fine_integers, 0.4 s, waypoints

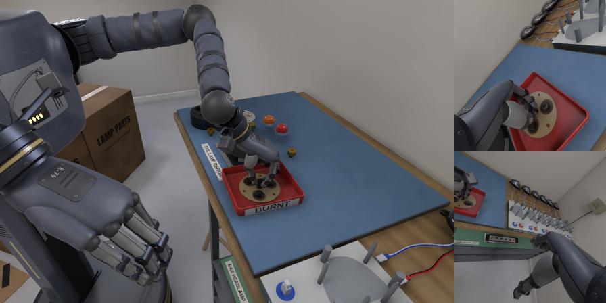R 430 -262 208, 0 0 -100, 100 0 0, 96, tips 15 -12 123, 21 106 124, 4 106 125, -13 107 122, -28 104 102. L 593 69 46, 0 0 -100, -98 -18 0, 7, tips 15 -35 124, 24 -56 125, 6 -59 125, -10 -43 56, -22 -42 51. Base. Camera 595 -431 497, -14 79 -59, 98 18 1
43034,-26202,20781,22207,22217,-5,9600,1496,-1204,12306,2111,10566,12424,395,10633,12532,-1254,10669,12162,-2814,10436,10223,59303,6856,4631,24114,-20106,-19,707,1505,-3519,12438,2364,-5586,12549,589,-5867,12538,-980,-4279,5603,-2158,-4156,5128,0,0,0

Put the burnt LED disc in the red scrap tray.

43037,-26195,20780,22207,22216,-7,9600,1492,-1200,12307,2112,10562,12425,393,10631,12533,-1256,10666,12164,-2815,10434,10224,59286,6911,4606,24078,-20139,-26,1547,1497,-3027,12468,2383,-6034,12564,586,-6345,12568,-991,-4304,5583,-2097,-4119,5154,1,-4,-1
